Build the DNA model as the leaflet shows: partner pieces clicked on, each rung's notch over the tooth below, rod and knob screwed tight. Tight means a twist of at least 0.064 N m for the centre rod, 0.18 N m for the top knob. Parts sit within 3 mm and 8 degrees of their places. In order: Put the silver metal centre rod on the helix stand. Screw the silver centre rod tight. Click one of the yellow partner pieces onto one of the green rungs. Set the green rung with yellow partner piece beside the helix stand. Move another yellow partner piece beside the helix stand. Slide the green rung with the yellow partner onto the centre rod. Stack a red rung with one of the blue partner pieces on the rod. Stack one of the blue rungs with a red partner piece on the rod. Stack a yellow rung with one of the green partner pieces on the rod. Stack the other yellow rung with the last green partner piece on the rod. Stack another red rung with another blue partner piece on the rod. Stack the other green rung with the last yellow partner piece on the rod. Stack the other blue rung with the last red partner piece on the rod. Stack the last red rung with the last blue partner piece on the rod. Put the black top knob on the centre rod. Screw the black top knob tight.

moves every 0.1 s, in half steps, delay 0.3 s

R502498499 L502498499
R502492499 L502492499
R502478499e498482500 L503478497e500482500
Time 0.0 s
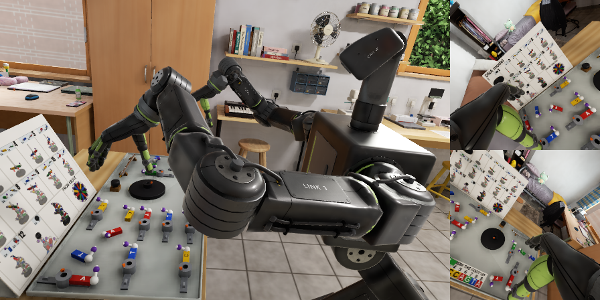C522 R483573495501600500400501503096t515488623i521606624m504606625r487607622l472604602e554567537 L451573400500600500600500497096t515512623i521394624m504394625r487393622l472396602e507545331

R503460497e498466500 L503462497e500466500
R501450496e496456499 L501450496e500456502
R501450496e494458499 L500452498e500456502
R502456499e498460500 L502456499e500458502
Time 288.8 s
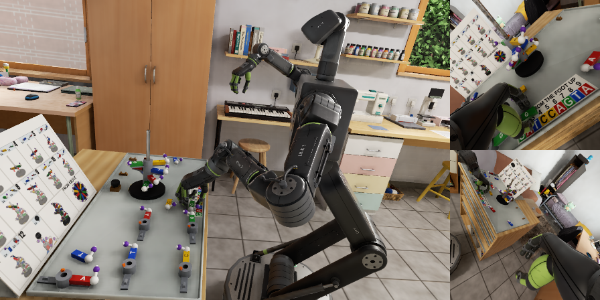C522 R528558601501600500415501447032t515523624i524570626m506570625r490540566l479539560e612540634 L489627454500600500600500497026t515473624i524432625m506431625r490460566l479461559e546576383

Lt499512503i501495502m500495502
Lm500497501r500500501
Lt500498501i501502501m500504501
Lt500495500i500505500m500505500
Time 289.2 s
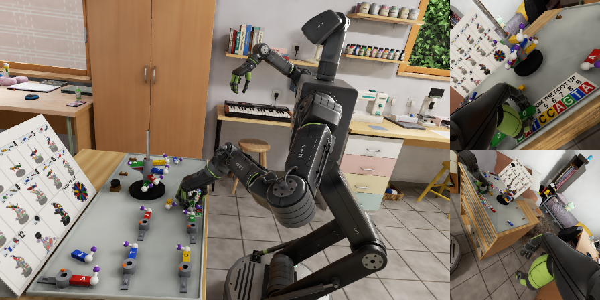C522 R528558601501600500415501447032t515523624i524570626m506570625r490540566l479539560e612540634 L489629454500600500600500497022t515471624i523435625m506434625r490460565l479461559e546576383

Lt500494500i500506500m500506500
Lt500493499i500507499m500506499
Lt500493500i500506500m500505500
Lt500493499i500505500m500505500
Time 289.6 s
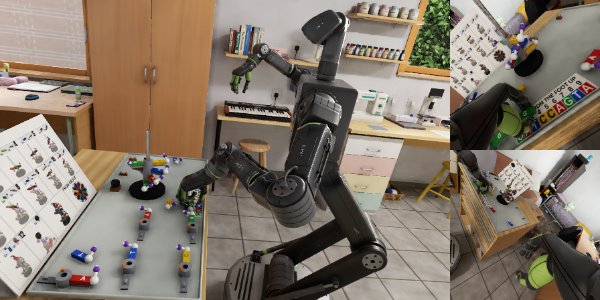C522 R528558601501600500415501447032t515523624i524570626m506570625r490540566l479539560e612540634 L489629454500600500600500497021t515472625i524437626m506436626r490460566l479461559e546576383

Lt501492499i500505500m500505500
Lt501492498i499502499m500502499
Lt502483495i499505497m500505497r500500498l500499498
Lt503475491i498508496m499508495r500500497l501500497
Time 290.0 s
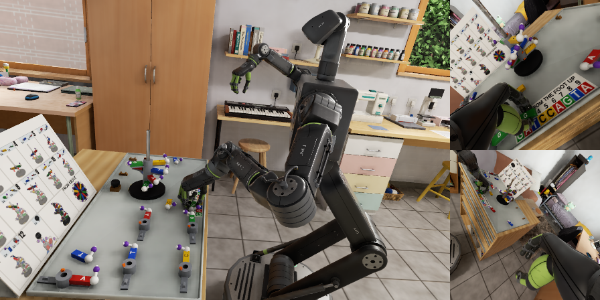C522 R529558601501600500415501447032t515523624i524570626m506570625r490540566l479539560e612540634 L489628454500600500600500497014t514471626i524443626m506441626r490460566l479461559e546576383

Lt503473490i498510496m499509495l501500497
Lt502475491r500500497l501499498
Li498511496r500500497l500500498
L498498500m500509496l500500498
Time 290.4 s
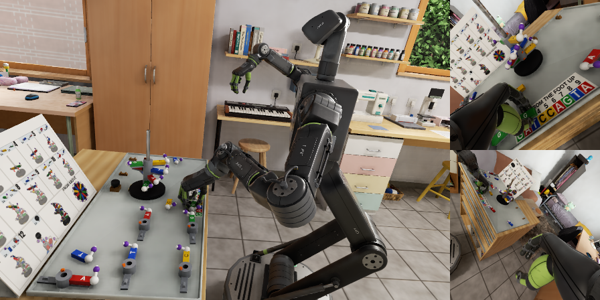C522 R528558601501600500415501447032t515523624i524570626m506570625r490540566l479539560e612540634 L489629454500600500600500497011t515469625i524443625m506442625r490460564l479461557e546576383

L499476498r500500497l500500498
L498444500
L498406500r500499497l500499498
L500378500
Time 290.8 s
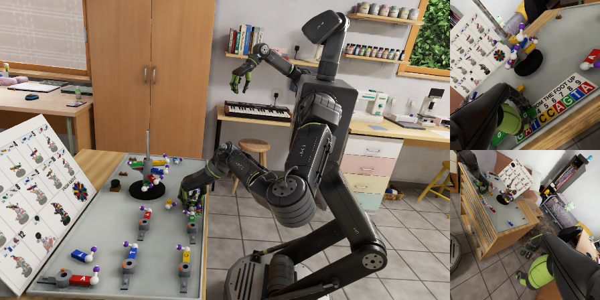C522 R528558601501600500415501447032t515523624i524570626m506570625r490540566l479539560e612540634 L489628454500600500600500498011t514468625i524443625m506442625r490460561l479461555e546576383

L502366499
L500364498r499499499l500499499
L500362498
L500362500e440472526
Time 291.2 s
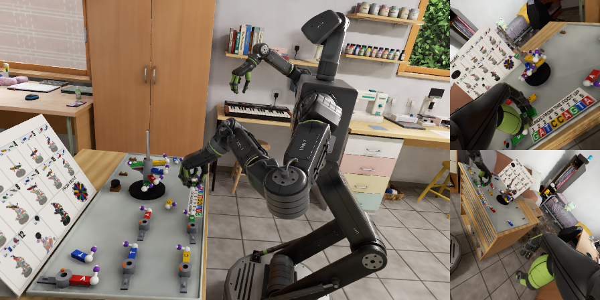C522 R528558601501600500415501447032t515523624i524570626m506570625r490540566l479539560e612540634 L489606454499600500600501498011t514468625i524443625m507442625r491459558l479460552e543570382

L500362500t503477492r500499499l500499499
L500366500e431454538
L502388500e451434525
L502416500e476430506
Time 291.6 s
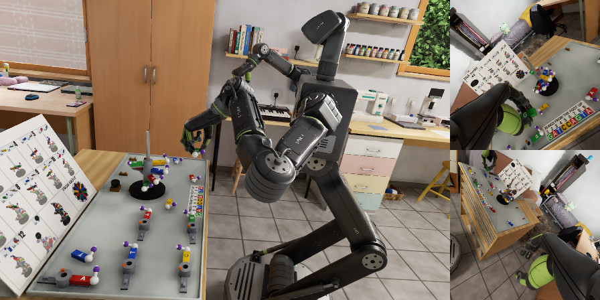C522 R528558601501600500415501447032t515523624i524570626m506570625r490540566l479539560e612540634 L489576454499600500600501498011t514468625i524443625m507442625r490459557l478459552e533564385

L502454499e492458500
hold
hold
L499500498
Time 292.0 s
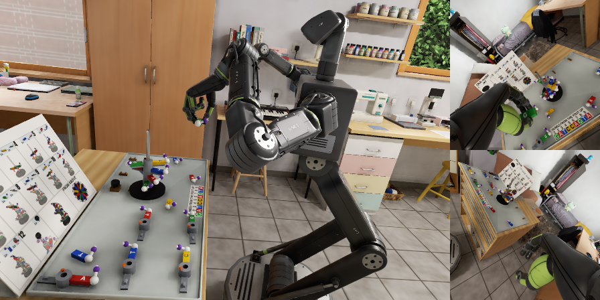C522 R528558601501600500415501447032t515523624i524570626m506570625r490540566l479539560e612540634 L489555454499600500600501498011t514468625i524443625m507442625r490458556l478458551e522551391

B500500499
B496504490
B488512473
B481519455
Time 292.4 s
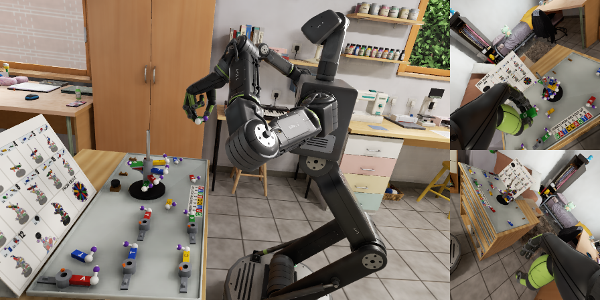C522 R528558601501600500415501447032t515523624i524570626m506570625r490540566l479539560e612540634 L489555454500600500600500498011t514468625i524443625m507442625r490458556l478458551e522549391

L509496488t504477492r500499500 B476524444
B475525441
B476524445
B481519456
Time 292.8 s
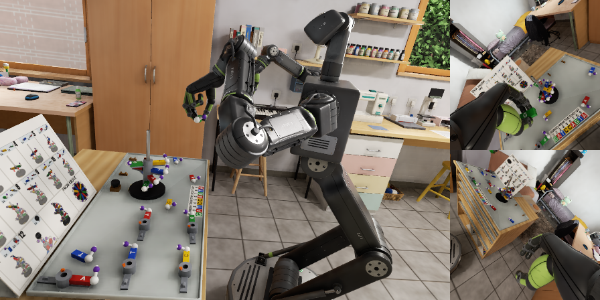C522 R543558601501600499411501455032t515523624i524570626m506570625r490540566l479539560e626540627 L489555458500600500599500488011t514468625i524443625m507442625r490458556l478458551e517549391

B488512472
B496504489
hold
hold
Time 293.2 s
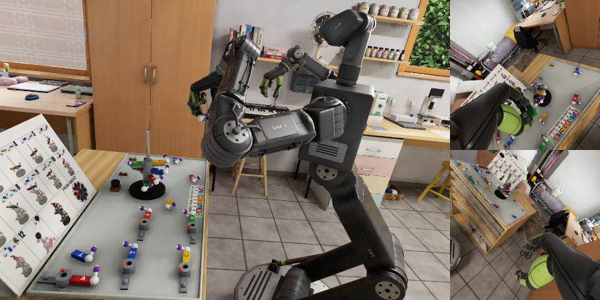C522 R566558595501600500405501469032t515523624i524570626m506570625r490540566l479539560e654540608 L492554462500600501596501473011t515468625i524443625m507442625r490457556l478458551e507549394

hold
hold
hold
hold
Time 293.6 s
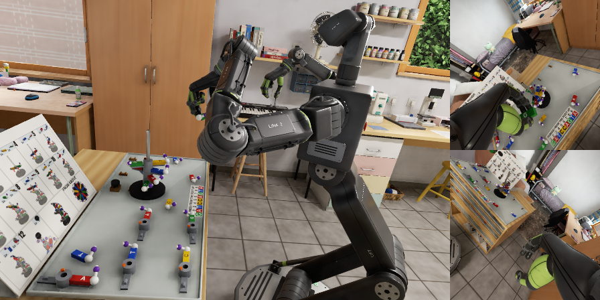C522 R566558596501600499405501470032t515523624i524570626m506570625r490540566l479539560e657540606 L491555464500600500596500472011t515468625i524443625m507442625r490457556l478458551e506549394

hold
hold
L501514478500498500500e526492461
L503530453500494500500e559476420
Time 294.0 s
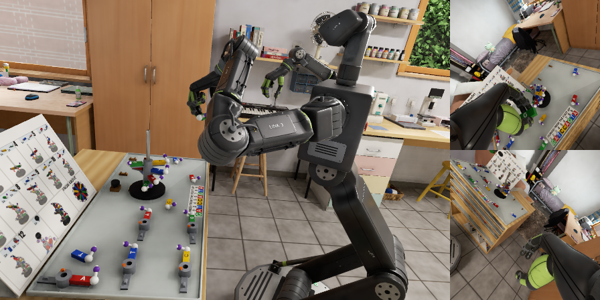C522 R567558595501600500405501470032t515523624i524570626m506570625r490540566l479539560e657540606 L491554463500600500596500472011t515468625i524443625m507442625r490457556l478458551e506549394

L506546427500492500500e597466390
L506558409502492500500
L508564403502492500500
L507562407500492500500
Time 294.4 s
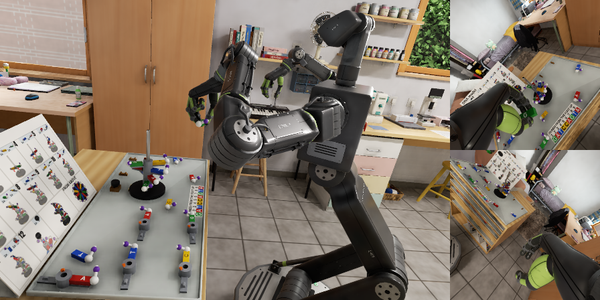C522 R566558596501600499405501470032t515523624i524570626m506570625r490540566l479539560e656541606 L491559457500600500597500475011t515468625i524443625m507442625r490457556l478458551e512547386

L507564407500490500500
L505570398500488500500
L504576392500488502500
L505576390501488502500
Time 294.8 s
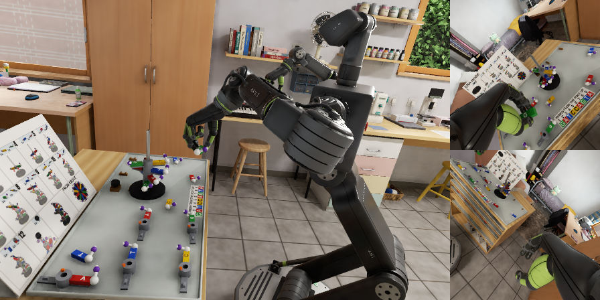C522 R567558595501600500405501470032t515523624i524570626m506570625r490540566l479539560e657540606 L493574436500600500598500481011t515468625i524443625m507442625r490457556l478458551e544534363

L505576390502488500500e574482502
L505576390500488500500e551496502
L502578391498488500500
L502580391498488500500
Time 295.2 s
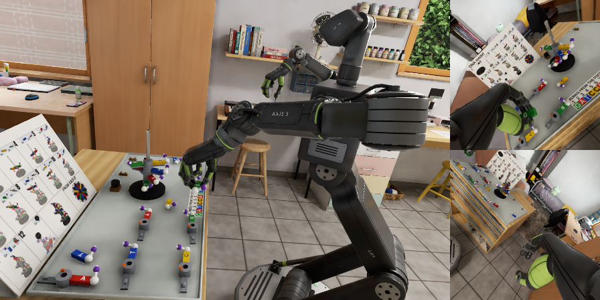C522 R567558595501600500405501470032t515523624i524570626m506570625r490540566l479539560e657540606 L494590413500600501600500490011t515468625i524443625m507442625r490457556l478458551e571522360

L503576396500488502500
L501570405500490502500
L498560425500492500500
L492546457498492500500
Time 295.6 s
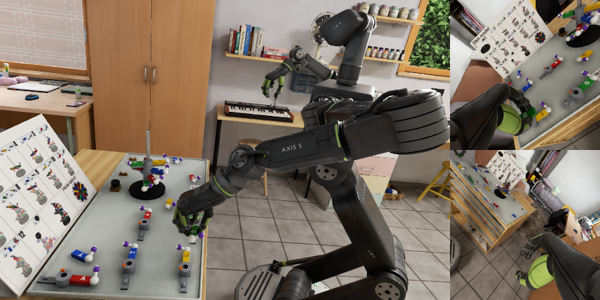C522 R567558595501600500405501470032t515523624i524570626m506570625r490540566l479539560e657540606 L495608389500600501600500499011t515468625i524443625m507442625r490457556l478458551e578521360

L491530479498494500500
L492516492
L495508497
hold
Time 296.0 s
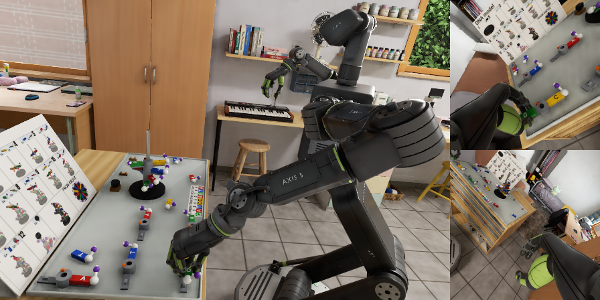C522 R567558595501600500405501470032t515523624i524570626m506570625r490540566l479539560e657540606 L495620375500600501600500505011t515468625i524443625m507442625r490457556l478458551e577526359

hold
L500500502
hold
L498500501
L493500502500498502500
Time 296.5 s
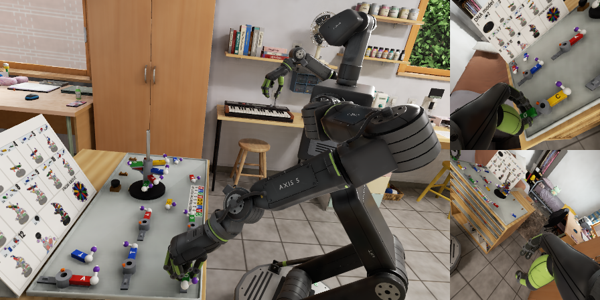C522 R567558595501600500405501470032t515523624i524570626m506570625r490540566l479539560e657540606 L493622374500600501600500506011t515468625i524443625m507442625r490457556l478458551e575528359

L491502502500496502500
L496508501
L498510500
L500510502
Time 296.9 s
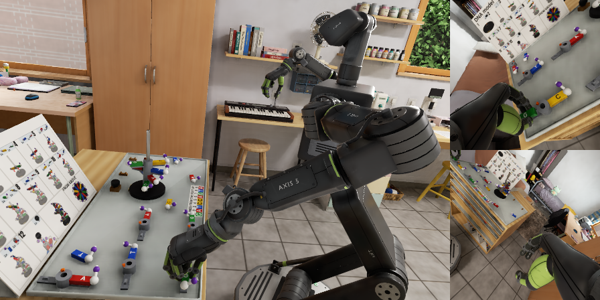C522 R567558595501600500405501470032t515523624i524570626m506570625r490540566l479539560e657540606 L493623374499600501600501507011t515468625i524443625m507442625r490457556l478458551e575529359

L500508502
hold
hold
hold
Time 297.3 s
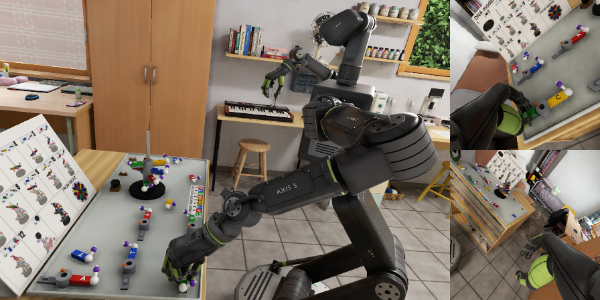C522 R567558595501600500405501470032t515523624i524570626m506570625r490540566l479539560e657540606 L492625374499600501600501508011t515468625i524443625m507442625r490457556l478458551e575531358

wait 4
L500504502499498498500
L500508502
L498512501
L498514501
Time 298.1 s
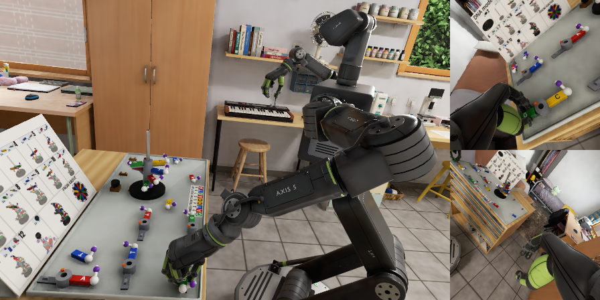C522 R567558595501600500405501470032t515523624i524570626m506570625r490540566l479539560e657540606 L492625374499600501600501508011t515468625i524443625m507442625r490457556l478458551e575532358

hold
hold
hold
L500480502
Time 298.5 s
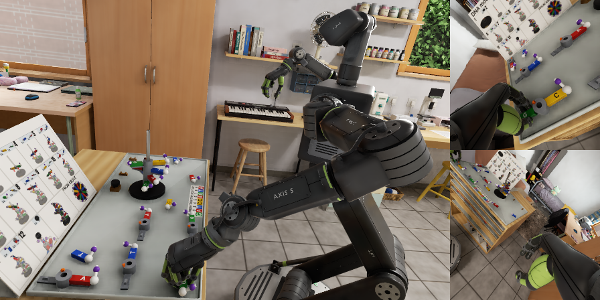C522 R567558595501600500405501470032t515523624i524570626m506570625r490540566l479539560e657540606 L492628374499600500600501509011t515468625i524443625m507442625r490457556l478458551e574534358

L497454505e509470504
L483428529500506500500e502460507
L470414556500510500500
L458416576500512500500t504477492i497512495m499510495
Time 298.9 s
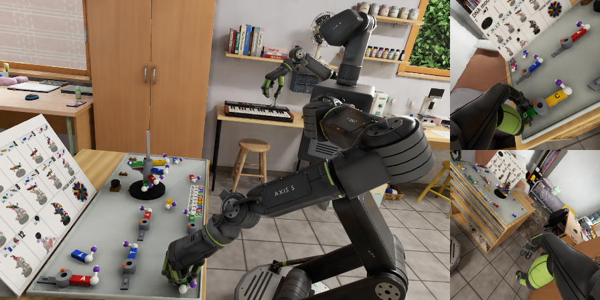C522 R567558595501600500405501470032t515523624i524570626m506570625r490540566l479539560e657540606 L492625374500600500600500509011t515468625i524443625m507442625r490457556l478458551e574533358

L451424589500514500500
L448430594500516500500
L445434596500518500500
L445436596500520500500
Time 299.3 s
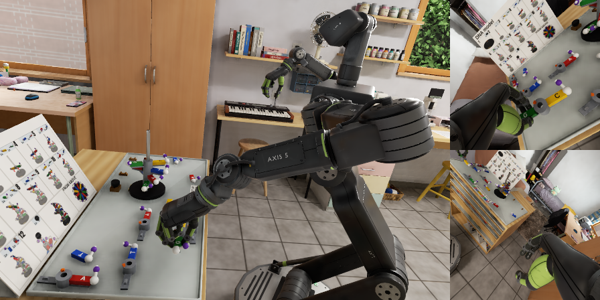C522 R567558595501600500405501470032t515523624i524570626m506570625r490540566l479539560e657540606 L485607387499600500600501501011t515468625i524443625m507442625r490457556l478458551e572525359

L445438598500520500500
L445438598500518500500
L445438598500518500500
L445438598500520500500
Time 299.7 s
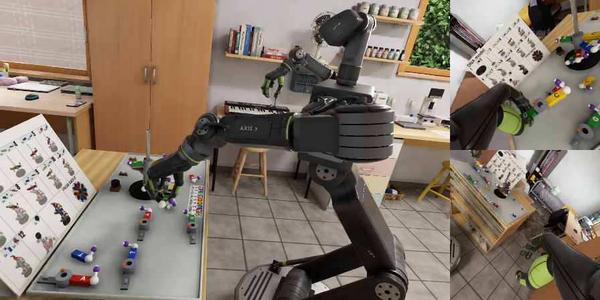C522 R567558595501600500405501470032t515523624i524570626m506570625r490540566l479539560e657540606 L474593408499600499599500487011t516468625i524443625m507442624r490457556l478458551e559527360

L445438598500520500500
L445440598500520500500
L445440598500520502500t502477492m499508496e397542575
L444444600500518502500e402524589
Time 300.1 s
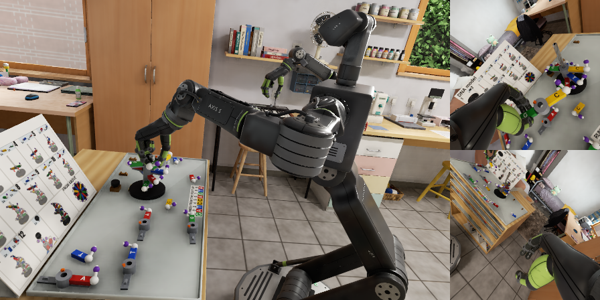C522 R567558595501600500405501470032t515523624i524570626m506570625r490540566l479539560e657540606 L461579429500600499596500472011t516468625i524443625m507442624r490457556l478458551e539538365

L443450599500516502500e410510597
L445466587500516500500
L454482571500516500500
L467500541501514502500
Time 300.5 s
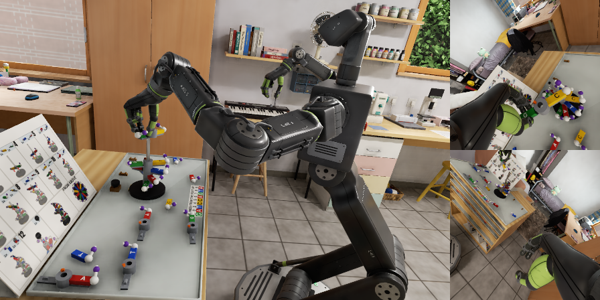C522 R566558595501600500405501470032t515523624i524570626m506570625r490540566l479539560e657540606 L449567451499600499591500459011t515468625i524443625m506442624r490457556l478458551e515547382

L479512518501510502500
L491514504501506502500
L496510499
hold
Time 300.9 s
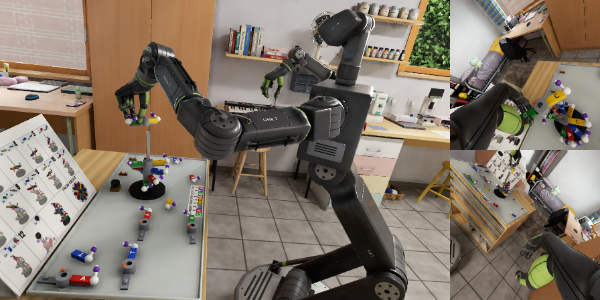C522 R566558596501600499405501470032t515523624i524570626m506570625r490540566l479539560e657540606 L439565464500600499586500449011t515468625i524443625m506442624r490457556l478458551e503548398

L500502498
hold
hold
hold
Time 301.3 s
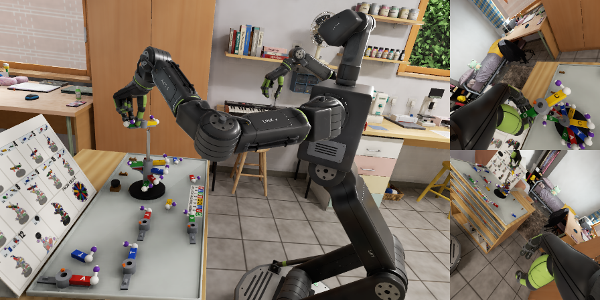C522 R566558595501600500405501470032t515523624i524570626m506570625r490540566l479539560e657540606 L438567465499600499585501447011t515468625i524443625m506442624r490457556l478458551e503549399

Lt501477492m499508497
L503496497
L503496495
hold
hold
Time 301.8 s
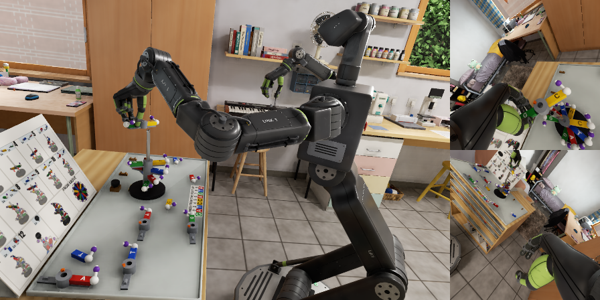C522 R566558595501600500405501470032t515523624i524570626m506570625r490540566l479539560e657540606 L438567465499600499585501447011t515468625i524443625m506442625r490457556l478458551e503549399

hold
L516498500502504499500
L529498499507504496500
L525500498507502498500
L515504498
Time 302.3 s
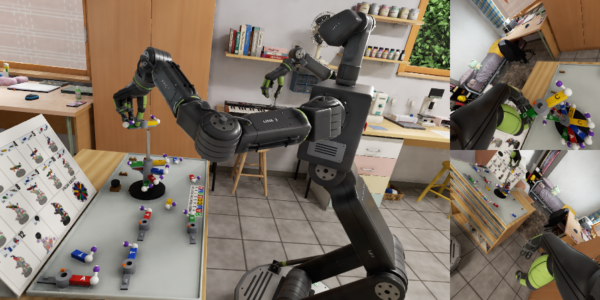C522 R566558595501600500405501470032t515523624i524570626m506570625r490540566l479539560e657540606 L438567464499600499585501447011t514468625i524443625m506442625r490457556l478458551e504549398

L506512499
L502516499
L502520499498500500500
L502524499498500501500
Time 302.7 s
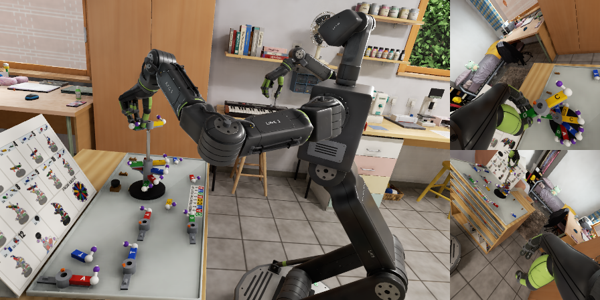C522 R567558595501600500405501470032t515523624i524570626m506570625r490540566l479539560e657540606 L443568464500600502584501445011t514468625i524443625m506442625r490457556l478458551e506550395

L502536499
L502550499
L502572499
L500586498
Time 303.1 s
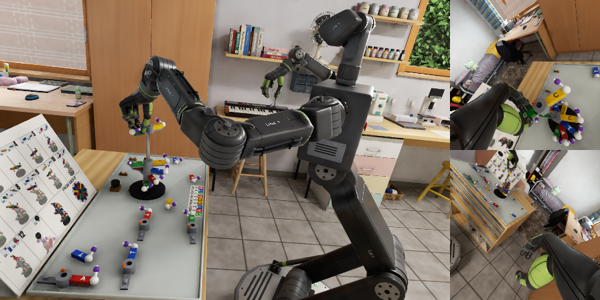C522 R566558596501600500405501470032t515523624i524570626m506570625r490540566l479539560e657540606 L443572465500600501584501445011t514468625i524443625m506442625r490457556l478458551e506552394

L500570498
L503546497502500499500
L503530497505500497500
L501524496507500496500
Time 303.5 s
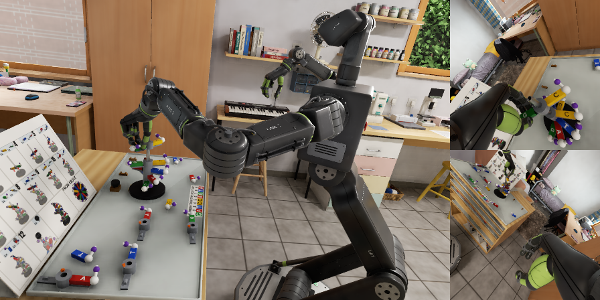C522 R566558595501600500405501470032t515523624i524570626m506570625r490540566l479539560e657540606 L443588465500600501584501445011t514468625i524443625m506442625r490457556l478458551e509556392

L501514496
hold
hold
L500496500500504500500
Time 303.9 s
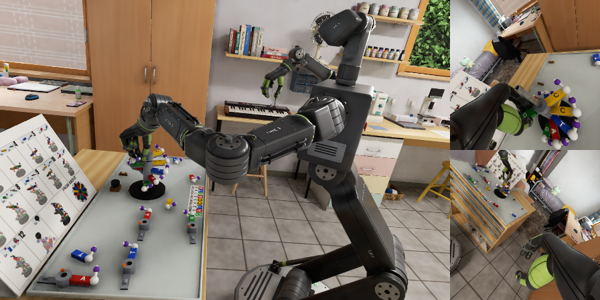C522 R566558595501600500405501470032t515523624i524570626m506570625r490540566l479539560e657540606 L443596464502600505584501445011t514468625i524443625m506442625r490457556l478458551e510559391

L500494500500508500500
L500496500e498492500
L502500499
L502500499
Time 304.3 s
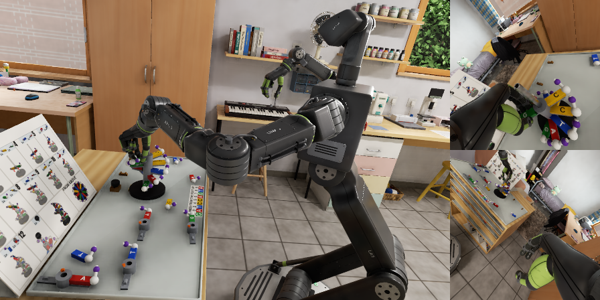C522 R566558596501600500405501470032t515523624i524570626m506570625r490540566l479539560e657540606 L442597464503600505583501444011t514468625i524443625m506442625r490457556l478458551e510559391

hold
hold
L502500499500502500500t502484495i498510496m500507497
L502500499500504500500t500494499i499504499m500502499
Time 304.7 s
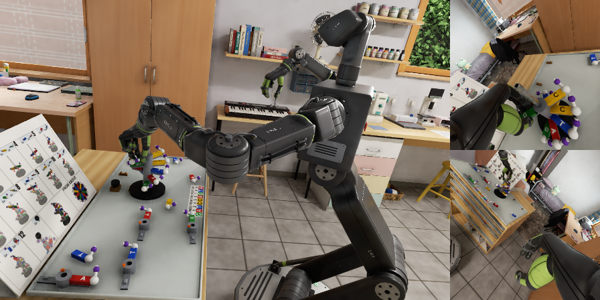C522 R566558595501600500405501470032t515523624i524570626m506570625r490540566l479539560e657540606 L442597465502600505582501443011t514468625i524443625m506442625r490457556l478458551e510558391

L502500499500504500500t500501500i500499500m500499500
L502496499t500503500i500497500m500497500
L502476499500498500500t500505500i500495500m500495500
L500448498500494500500t500513499i501484499m500486500r500502503l500502503
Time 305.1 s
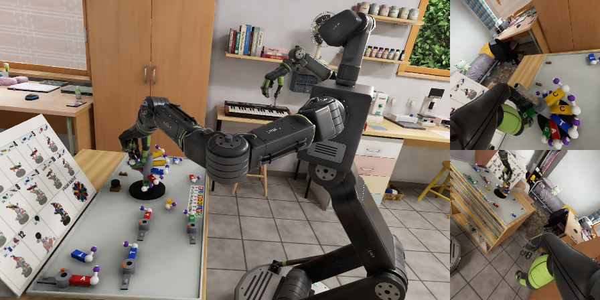C522 R566558595501600500405501470032t515523624i524570626m506570625r490540566l479539560e657540606 L442597464503600505581501441012t515469625i523442626m506441625r490457556l478458551e510558391

L492414490500490500500t500509499i500487499m500488500r500503504l501503505
L485396478500486502500i500492500r500502506l500501503
L477412451500482502500l501501505
L470446422498480500500t501500500
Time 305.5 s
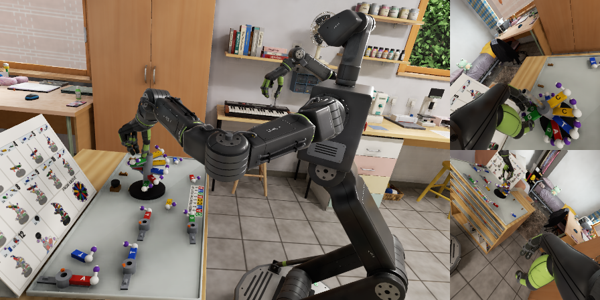C522 R566558595501600500405501470032t515523624i524570626m506570625r490540566l479539560e657540606 L442590464503600505583501444031t515477625i524431625m506431625r490458558l478459552e509557391

L468486397498478500500r500500502l501501504
L474516382498476500500r500500502l500500502
L479530377498476501500t500499500r500500502
L480536380498474501500r500500502
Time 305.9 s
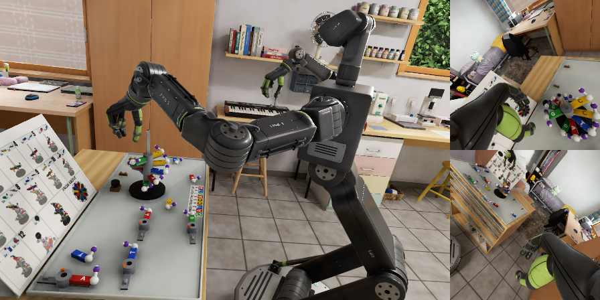C522 R566558596501600499405501470032t515523624i524570626m506570625r490540566l479539560e657540606 L436574451501600505590501456039t515480624i524427625m506427625r490460563l479461558e509551390

L482542382498472501500
L481544384498472501500
L483544385498472501500
L484544383498474501500
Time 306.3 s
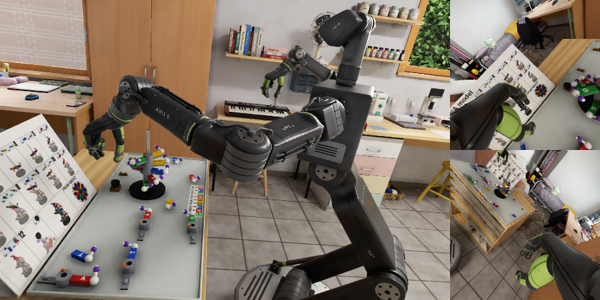C522 R566558595501600500405501470032t515523624i524570626m506570625r490540566l479539560e657540606 L431581425501600504597500474038t515479624i524427625m506427625r490460565l479461559e517550381

L483546385498474500500
L483548387498474500500
L482554388498476501500e496500501
L483558395498476501500e487508509
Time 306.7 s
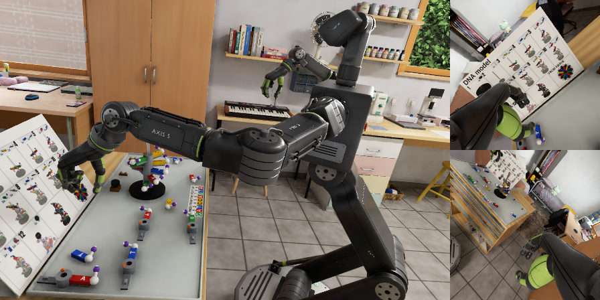C522 R566558595501600500405501470032t515523624i524570626m506570625r490540566l479539560e657540606 L427592399500600502600501494038t515479624i524427625m506427625r490460566l479461559e523549375

L486558414498478501500
L491560438496482499500
L496546466496484499500
L499532489498488501500
